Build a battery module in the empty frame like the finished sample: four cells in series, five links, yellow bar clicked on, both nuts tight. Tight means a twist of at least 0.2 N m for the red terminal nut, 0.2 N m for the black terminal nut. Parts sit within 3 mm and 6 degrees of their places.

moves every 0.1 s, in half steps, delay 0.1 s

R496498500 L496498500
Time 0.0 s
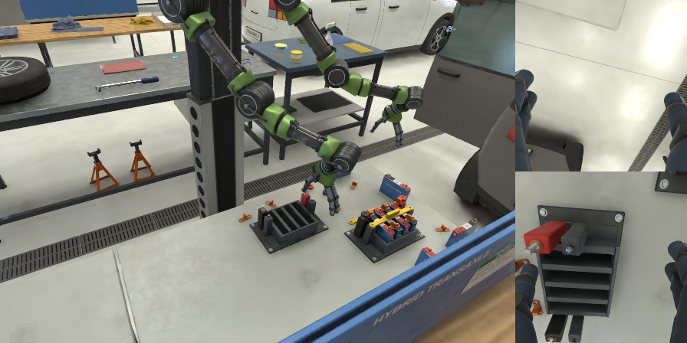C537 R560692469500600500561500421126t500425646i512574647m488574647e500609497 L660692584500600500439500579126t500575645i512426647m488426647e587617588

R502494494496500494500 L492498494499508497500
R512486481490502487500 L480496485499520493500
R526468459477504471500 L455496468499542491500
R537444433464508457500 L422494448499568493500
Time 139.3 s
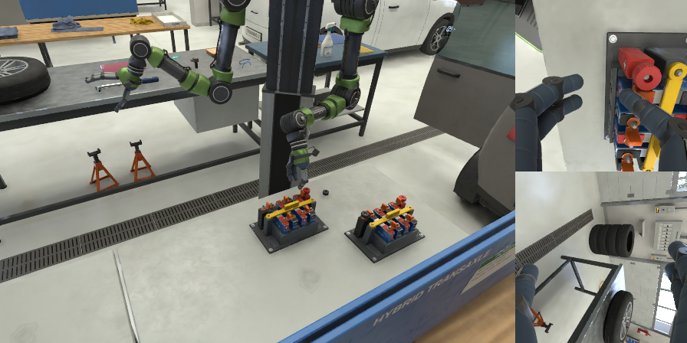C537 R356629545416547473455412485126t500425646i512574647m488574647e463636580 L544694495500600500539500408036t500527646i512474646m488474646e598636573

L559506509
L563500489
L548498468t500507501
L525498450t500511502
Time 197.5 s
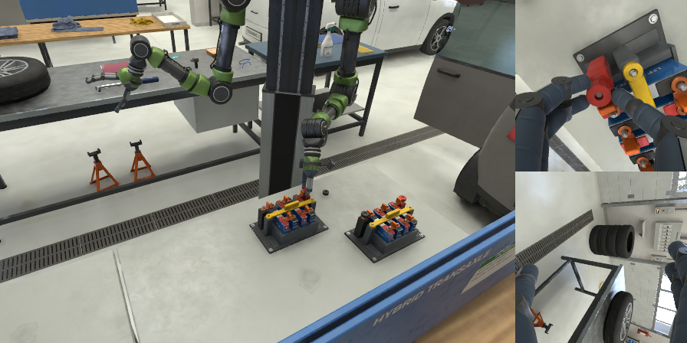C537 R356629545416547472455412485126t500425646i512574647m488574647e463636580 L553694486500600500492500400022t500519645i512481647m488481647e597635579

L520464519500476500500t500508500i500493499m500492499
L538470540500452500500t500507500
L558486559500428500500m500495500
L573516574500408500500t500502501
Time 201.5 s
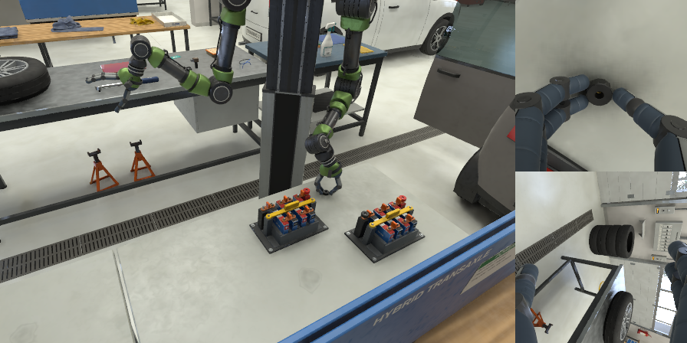C537 R356629545416547472455412485126t500425646i512574647m488574647e463636580 L580721515500600500595500470021t500519646i512481647m488482647e604632590

Lt500499500i500501500m500503500
Lt500495498i500505498m500504498
Lt500489496i500508497m500507497
Lt500485494i500511496m500510496
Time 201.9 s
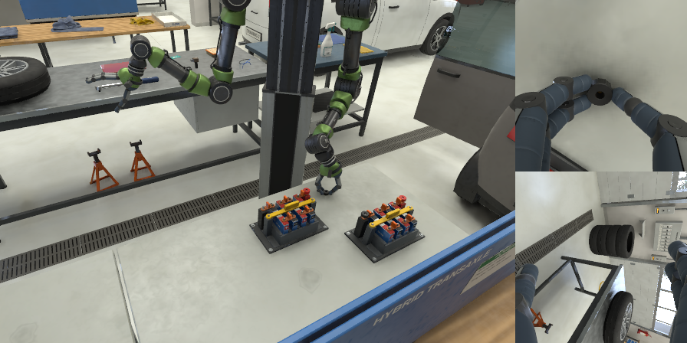C537 R356629545416547472455412485126t500425646i512574647m488574647e463636580 L580721515500600500595500470018t500518646i512483647m488484647e604632590

Lt500486494
Li500512496
Lm500511496
hold
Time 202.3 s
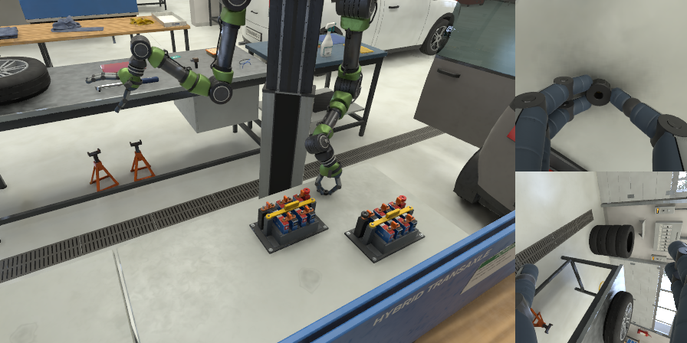C537 R356629545416547472455412485126t500425646i512574647m488574647e463636580 L580721515500600500595500470016t500516645i512483647m488484647e604632590

hold
L493486495
L485470489500502500500
L465440475500504500500
L449416461500506500500
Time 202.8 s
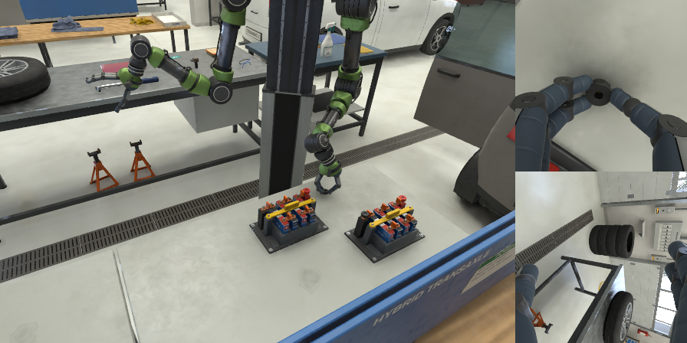C537 R356629545416547472455412485126t500425646i512574647m488574647e463636580 L578717514500600500595500469016t500516645i512483647m488484647e604632589

L432398450502508501500
L422392444502508501500
L417390439502508501500
L411392437502508501500
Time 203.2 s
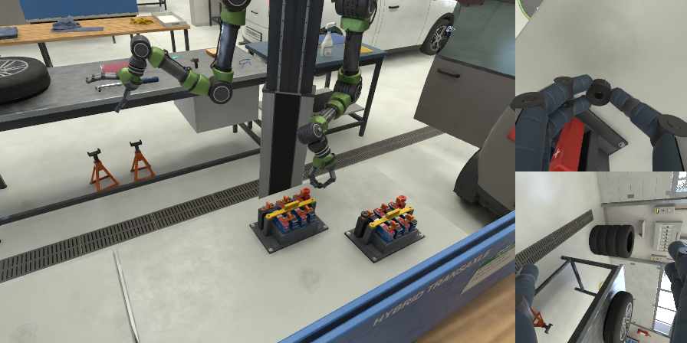C537 R356629545416547472455412485126t500425646i512574647m488574647e463636580 L567701505500600500594500465016t500516645i512483647m488484647e601635580

L407400433502510501500
L402410429502510501500
L395428424501512503500
L389446419501512503500
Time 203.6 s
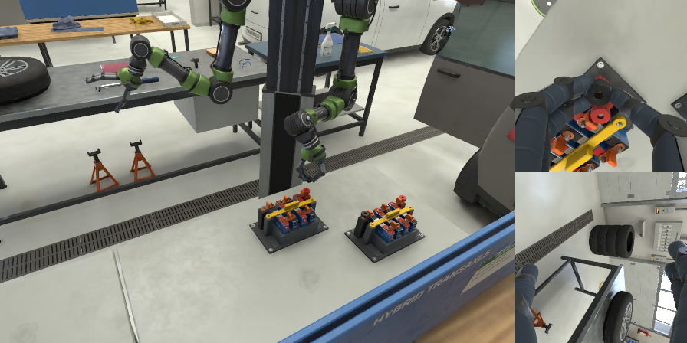C537 R356629545416547472455412485126t500425646i512574647m488574647e463636580 L551686494500600501592500460016t500516645i512483647m488484647e591637566

L384466415502512501500
L380480413502512501500
L378492412502512501500
L378500412501512503500
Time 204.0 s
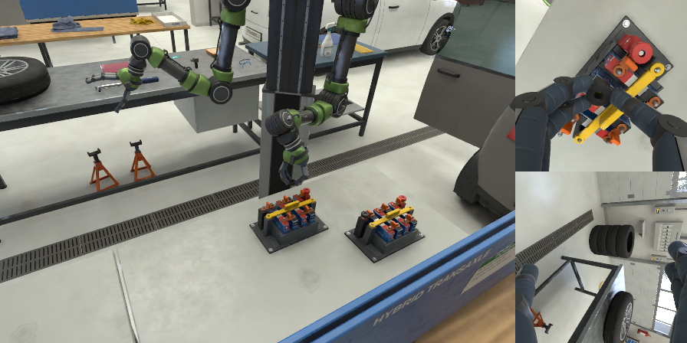C537 R356629545416547472455412485126t500425646i512574647m488574647e463636580 L532682480500600503589501454016t500516645i512483647m488484647e576635549

L384514415501512503500
L392528420501512503500
L415534439t500488496i500513495
L442534456499506502500
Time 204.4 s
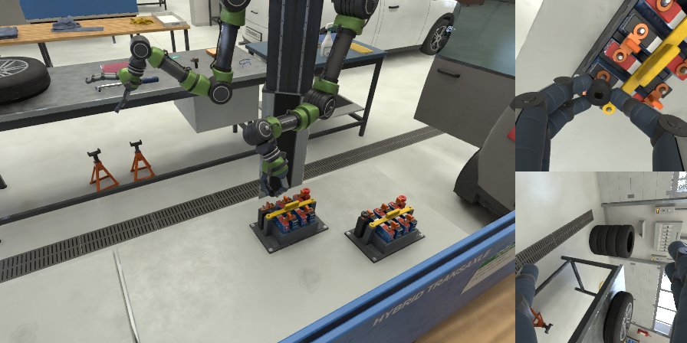C537 R356629545416547472455412485126t500425646i512574647m488574647e463636580 L515686467500600504586502448016t500516645i512483647m488484647e561629535

L469522476
hold
hold
hold
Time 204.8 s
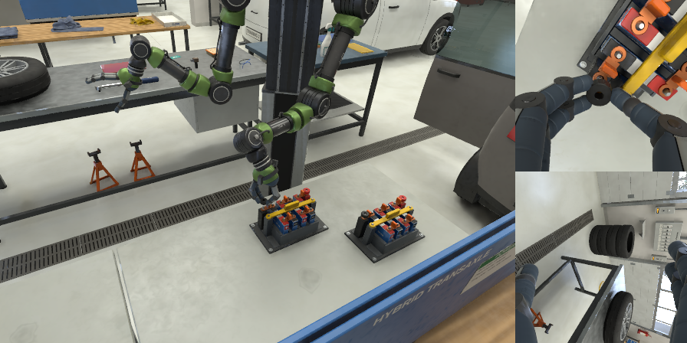C537 R356629545416547472455412485126t500425646i512574647m488574647e463636580 L510689463500600503585502447016t500517645i512483647m488484646e557626532

hold
hold
L501510503497500501500
L502520505496502500500
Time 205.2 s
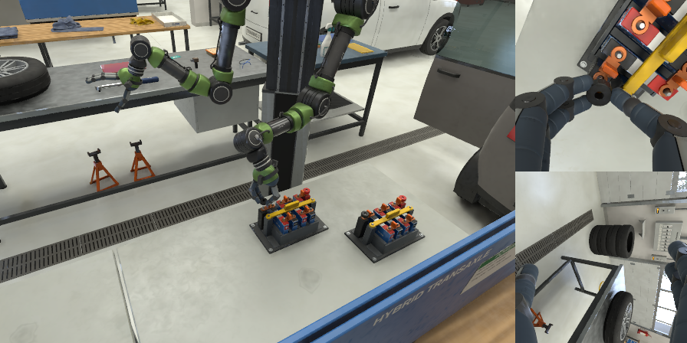C537 R356629545416547472455412485126t500425646i512574647m488574647e463636580 L510689463499600503585502447016t500517645i512483647m488484646e557627532

L502528505
L503530503496502500500
L504522502497514501500
L502512501497526501500
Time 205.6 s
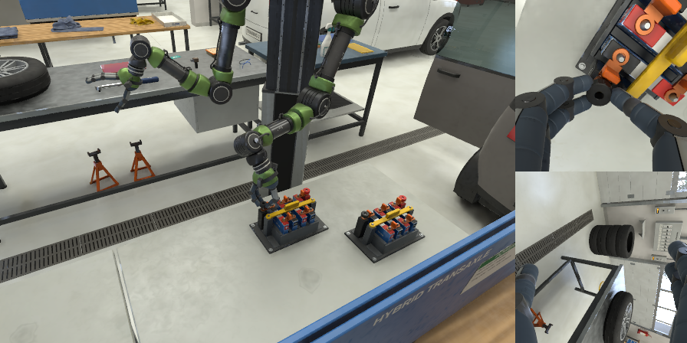C537 R356629545416547472455412485126t500425646i512574647m488574647e463636580 L510694464499600501584501445016t500517645i512484647m488484646e558627533

L502504501500540500500
L502502501500546500500
L502502501500548500500
L502502501500544500500
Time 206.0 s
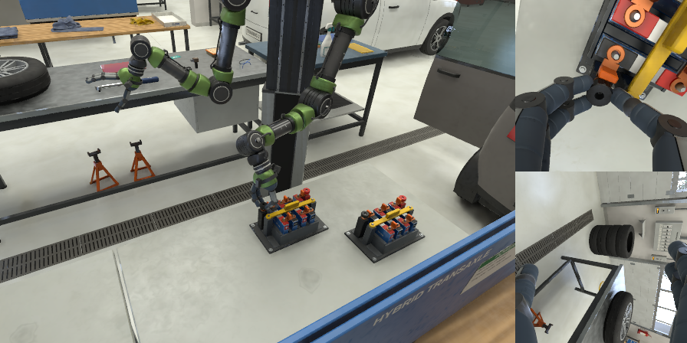C537 R356629545416547472455412485126t500425646i512574647m488574647e463636580 L510694464500600501570501428016t500517645i512484647m488484646e560629536

L504502502498532499500
hold
hold
hold
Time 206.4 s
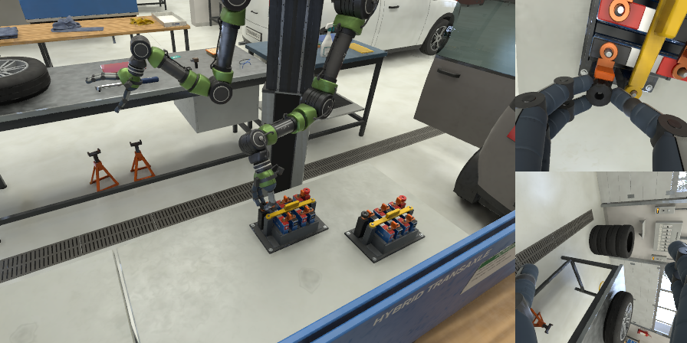C537 R356629545416547472455412485126t500425646i512574647m488574647e463636580 L510694464500600500559500419016t500517645i512484647m488484646e562630537

hold
Lt500491497i500509497m500507498
L504500502t500497499i500503499m500503499
L504498502t500501500i500499500m500499500
L503496503502502501500t500502500i500498500m500498500
L505500513500506500500t500503500i500497500m500497500
L503504523500510500500t500504500i500496500m500496500
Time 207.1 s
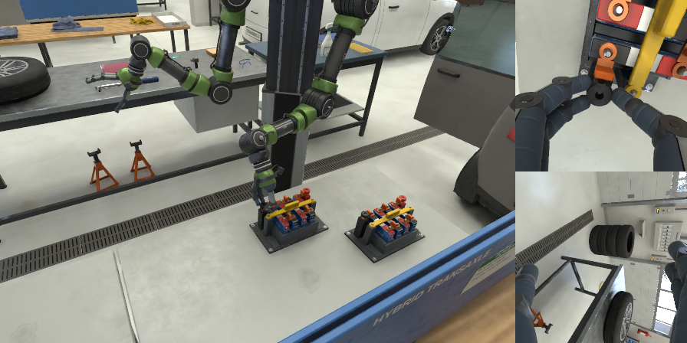C537 R356629545416547472455412485126t500425646i512574647m488574647e463636580 L510694464500600501558501419021t500520645i512481647m488482647e562630538

L488504519497510501500t500509500i500493500m500492500
L469500511t500508500
L455498509t500506499
L453498515
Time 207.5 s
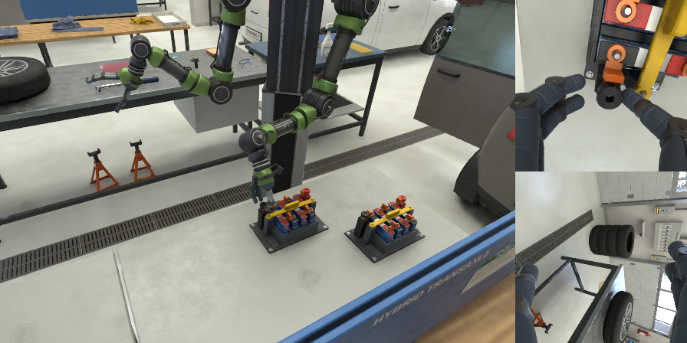C537 R357629545416547472455412485126t500425646i512574647m488574647e463636580 L507694466500600500555500416040t500532646i512475647m488475647e561630539

L465500533t500498499
L481500546t500494499
L510500554t500492499
L537500552t500489499
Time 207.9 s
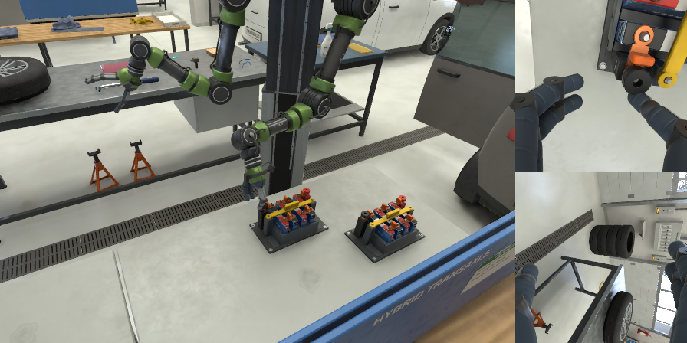C537 R356630545416547473455412485126t500425646i512574647m488574647e463636580 L501694470499600499553500415043t500534646i512474647m488474647e560630540

L549494549t500490499
L549486538t500497500
L534474516t500501501
L526470494t500503501
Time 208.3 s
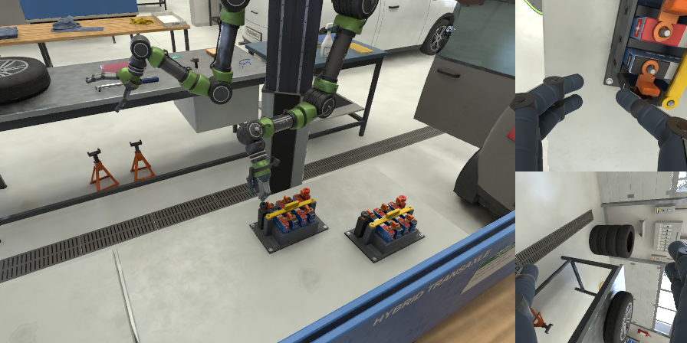C537 R357629546416547472455412485126t500425646i512574647m488574647e464636580 L508692477499600499554500416033t500524644i512474647m488474647e566633546

L528478453
L532494424
L521516435
L500532463
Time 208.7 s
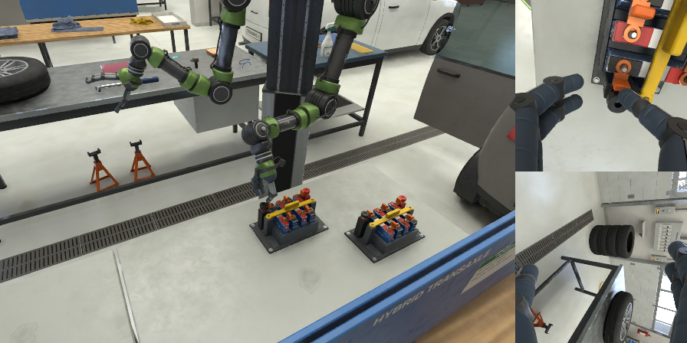C537 R356630545416547472455412485126t500425646i512574647m488574647e463636580 L512691468500600500554500416035t500526645i512474647m488474647e566632542

L477530488
L461516495
L453504504
L451500514t500499500
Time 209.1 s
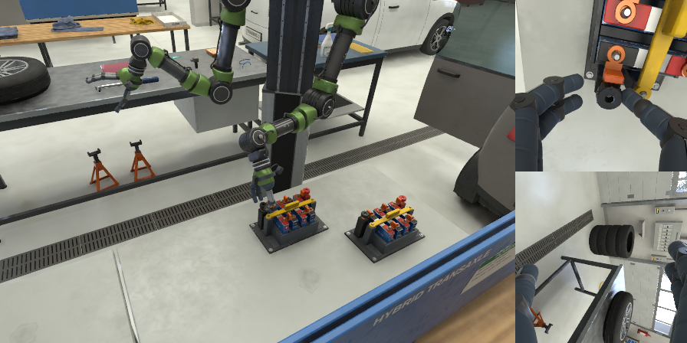C537 R357629545416547472455412485126t500425646i512574647m488574647e463636580 L507694466500600500555500416039t500530646i512474647m488474647e562630539

L462500534
L479500550t500493499
L509500556t500491499
L538500555t500490498
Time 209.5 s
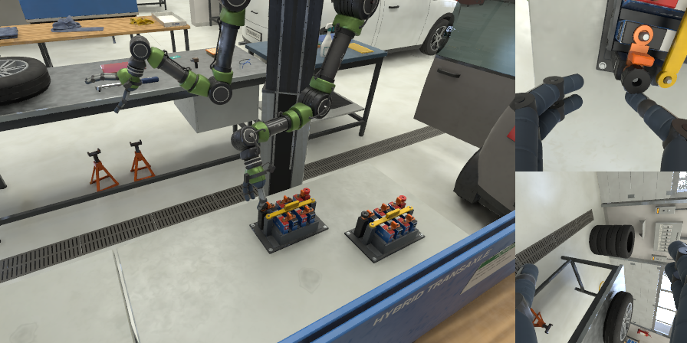C537 R356630545416547473455412485126t500425646i512574647m488574647e463636580 L501694470499600499554500416039t500530646i512474647m488474647e560630540

L549494549t500492499
L544486536t500499500
L531474515t500503501
L525468493t500504501
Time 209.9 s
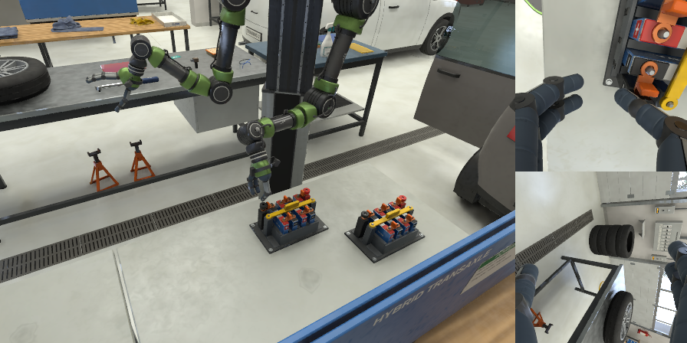C537 R357629546416547472455412485126t500425646i512574647m488574647e464636580 L508692477499600499554500416032t500523645i512474647m488474647e566633546

L527476455t500504501
L533490425t500503500
L530500432
L522500457
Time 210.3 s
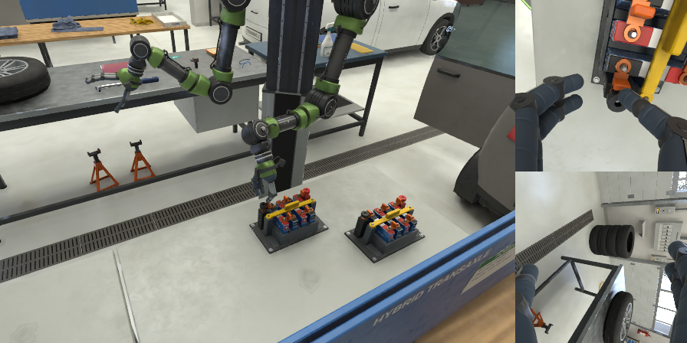C537 R356630545416547472455412485126t500425646i512574647m488574647e463636580 L512690468500600500554500416036t500527645i512474647m488474647e566632542

hold
hold
hold
hold
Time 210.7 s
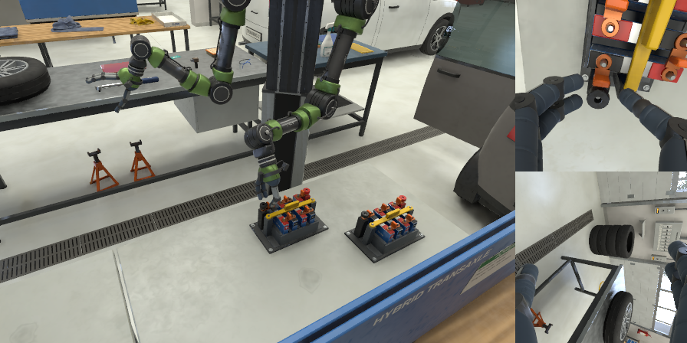C537 R357629545416547472455412485126t500425646i512574647m488574647e463636580 L514690466500600500554500416036t500527645i512474647m488474647e566632541

L490518504
L479532509
L465532505
L456518501
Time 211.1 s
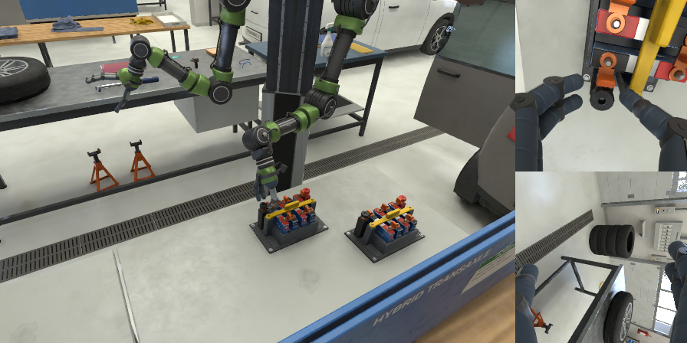C537 R356629545416547472455412485126t500425646i512574647m488574647e463636580 L511694466500600500554500416036t500527645i512474647m488474647e564631540

L453506504500500500500
L453500515
L464498535t500496500
L481500551t500493499
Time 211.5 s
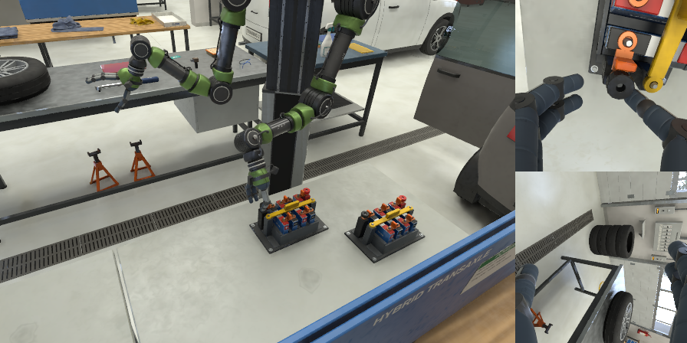C537 R356629545416547472455412485126t500425646i512574647m488574647e463636580 L503695467500600500554500416042t500533646i512474647m488474647e559629538

L509500556t500491499
L538500555t500490498
L550494547t500493499
L543486533
